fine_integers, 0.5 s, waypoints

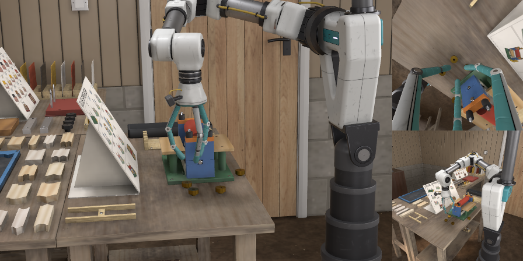R 425 -77 105, -1 -5 -100, 21 -98 5, 40, tips 0 -26 200, 23 13 200, -23 13 200. Base. Camera 634 1594 588, -13 -96 -24, -99 14 -2
42472,-7671,10474,30764,3313,-216,3987,0,-2616,19970,2282,1320,19960,-2290,1330,19956,0,0,0

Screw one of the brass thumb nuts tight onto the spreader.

42702,-5967,1477,31183,4039,76,4003,0,-2588,19986,2285,1355,19954,-2235,1360,19948,-1,7,2
